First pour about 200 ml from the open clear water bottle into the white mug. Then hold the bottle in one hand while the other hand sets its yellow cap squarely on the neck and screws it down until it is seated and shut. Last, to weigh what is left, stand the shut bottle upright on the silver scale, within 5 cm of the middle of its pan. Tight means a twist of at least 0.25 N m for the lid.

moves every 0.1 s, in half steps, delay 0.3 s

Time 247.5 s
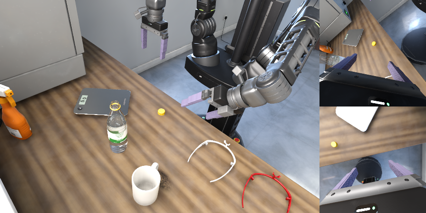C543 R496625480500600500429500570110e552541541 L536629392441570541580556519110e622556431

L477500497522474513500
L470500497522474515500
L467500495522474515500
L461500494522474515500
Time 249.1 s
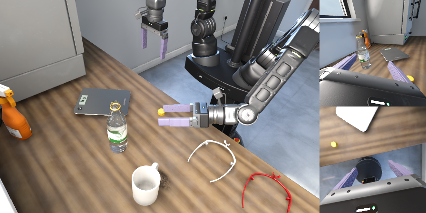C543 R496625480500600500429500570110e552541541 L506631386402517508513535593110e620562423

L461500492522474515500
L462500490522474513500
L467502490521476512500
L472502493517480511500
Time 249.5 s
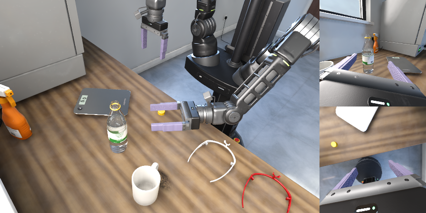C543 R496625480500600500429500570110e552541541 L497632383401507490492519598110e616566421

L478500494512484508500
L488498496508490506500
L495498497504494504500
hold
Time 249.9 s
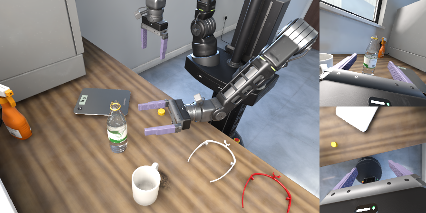C543 R496625480500600500429500570110e552541541 L489633381404501474474503596110e608570420

hold
L501498503
hold
L501498503
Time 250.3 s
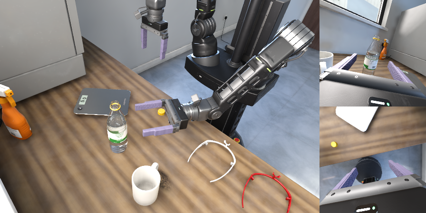C543 R496625480500600500429500570110e552541541 L488633381404500471471500596110e607570420

L503496504
hold
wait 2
L494500499
L484504497
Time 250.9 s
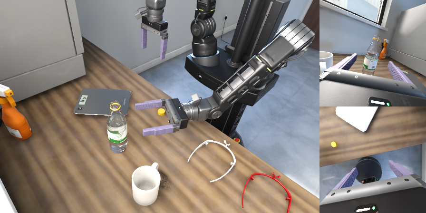C543 R496625480500600500429500570110e552541541 L488633381404500471471500596110e607570420

L470508492
L459512489500498500494
L448514483
L442512482
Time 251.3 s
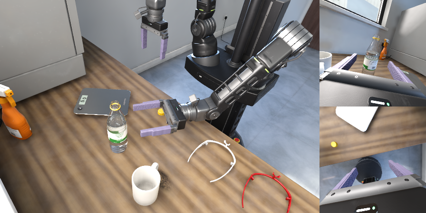C543 R496625480500600500429500570110e552541541 L486633380404500471471500596110e606571420

L444510483
L449506486500500500494
L460502487
L471500490500498500494
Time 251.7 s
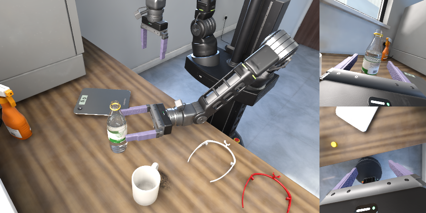C543 R496625480500600500429500570110e552541541 L473637376404500471471500596104e598579419

L482498496
L490498497500500500494
L496498498
hold
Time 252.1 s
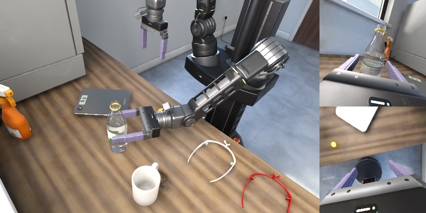C543 R496625480500600500429500570110e552541542 L465637374405500470470500595092e592585419

hold
L501498503500500500494
hold
L502498501500500500494
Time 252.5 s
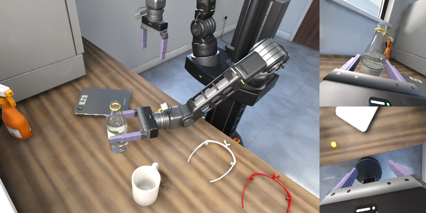C543 R496625480500600500429500570110e552541542 L464637373405500470470500595086e591586419

hold
L502498501500500500494
hold
L501498503500500500494
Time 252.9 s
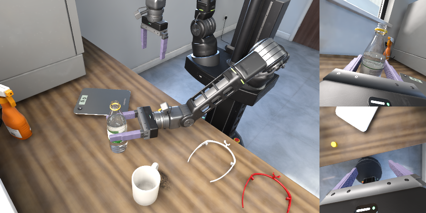C543 R496625480500600500429500570110e552541542 L464637373405500470470500595074e591586419

hold
L501498503498500499494
hold
hold
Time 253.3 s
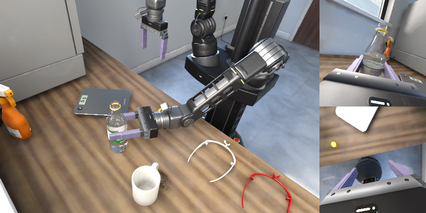C543 R496625480500600500429500570110e552541541 L464637373405500470470500595063e591586419

hold
L504490500500500500494
L507480499
L510462498499500502504
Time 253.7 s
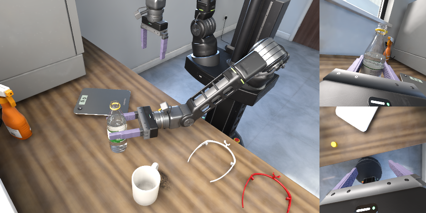C543 R496625480500600500429500570110e552541542 L464637373405500470470500595061e591586419

L513450497501500503500
L516444495505500503500
L519448494510502503500
L520460492518502504500
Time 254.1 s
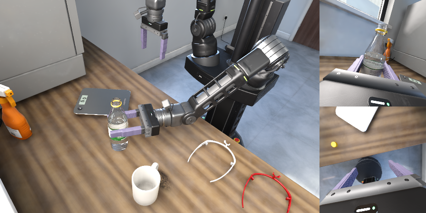C543 R496625480500600500429500570110e552541542 L465633373405500470470500595061e593583419

L523474489525502508500e522488495
L525486490530504508500
L525492490533504510500
L525498490535504511500
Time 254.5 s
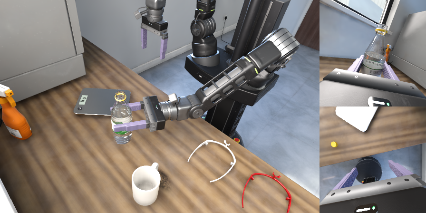C543 R496625480500600500429500570110e552541542 L469624371404501471471489595061e599577419

L524502492535504511500
L524504492536504509500
L522504491536504509500
L521506493535504511500
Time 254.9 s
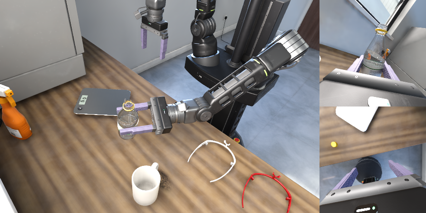C543 R496625480500600500429500570110e552541542 L474623368403501474476463590061e604577417

L521510495535504511500
L521512495536504509500
L521510495534504508500
L518508495531502509500
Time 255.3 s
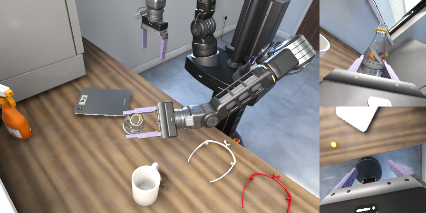C543 R496625480500600500429500570110e552541542 L479625366403501478482438576061e610579413

L515506496526502506500
L511504496518502504500
L507500499512502504500
hold
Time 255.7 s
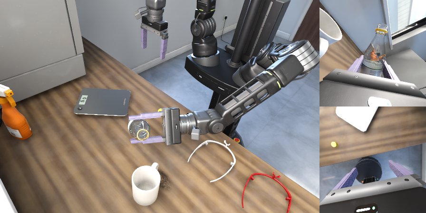C543 R496625480500600500429500570110e552541542 L483628365402500480488420558061e613582410

L503496504502500501500
L501496503
hold
L502498501504500502500
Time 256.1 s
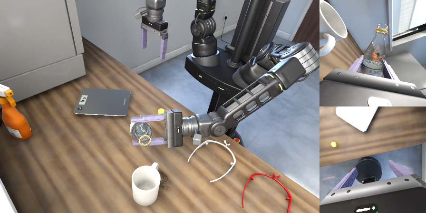C543 R496625480500600500429500570110e552541542 L484629364402500481490416553061e615583409

L504502497516500503500
L504508491530500506500
L506512487537500507500
L505514489535502506500
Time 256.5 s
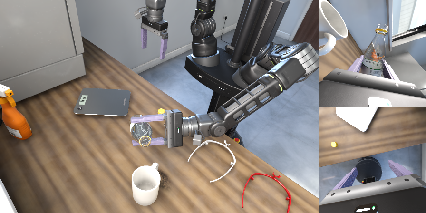C543 R496625480500600500429500570110e552541542 L484629364402500481491414550061e615583409

L503506495530500506500
L502500501527500504500
L503496504521500503500
L501494503516500503500
